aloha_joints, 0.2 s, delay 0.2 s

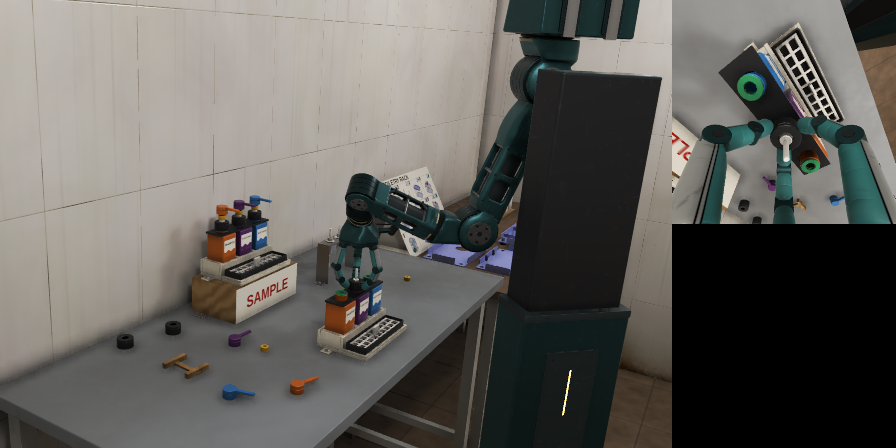R joints -81 12 101 -44 -113 -99, 207 336 136, 0 1 -100, -95 31 0, 32, tips 0 -23 151, 23 13 152, -20 11 152. Torso joints 836. Base. Camera -1226 787 702, 93 -26 -28, -25 -97 6
[-1.407, 0.212, 1.769, -0.764, -1.969, -1.726, 0.21, 0.000, -0.023, 0.151, 0.023, 0.013, 0.152, -0.020, 0.011, 0.152, 0.836, 0.000, 0.000, 0.000]

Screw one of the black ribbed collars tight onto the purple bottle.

[-1.369, 0.081, 1.945, -0.543, -1.569, -2.327, 0.24, 0.000, -0.026, 0.151, 0.024, 0.013, 0.152, -0.020, 0.012, 0.152, 0.836, 0.000, 0.000, 0.001]
